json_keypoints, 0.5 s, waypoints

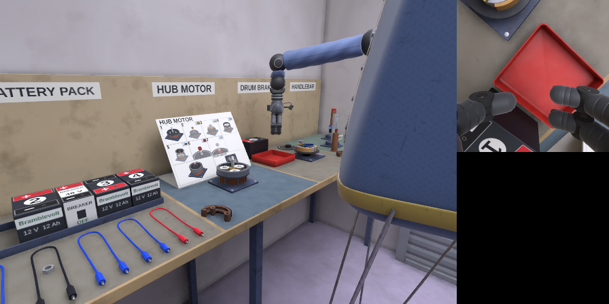R 637 -643 143, 0 1 -100, -42 91 1, 37, tips 0 -31 164, 15 28 159, -15 29 159. Base. Camera 89 565 386, 56 -79 -25, -82 -58 -2
{"arm": {"points": [636.6, -643.9, 263.0, 648.5, -668.4, 142.8, 624.9, -617.0, 143.3], "thumb": [0.0, -30.9, 163.9], "index": [15.2, 27.6, 158.5], "middle": [-15.2, 28.8, 158.9]}, "base": [0.0, 0.0, 0.000]}

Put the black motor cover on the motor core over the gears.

{"arm": {"points": [657.0, -767.2, 252.6, 670.1, -794.9, 132.7, 644.9, -739.9, 132.5], "thumb": [0.0, -30.8, 157.8], "index": [15.2, 29.0, 159.0], "middle": [-15.2, 28.9, 159.0]}}
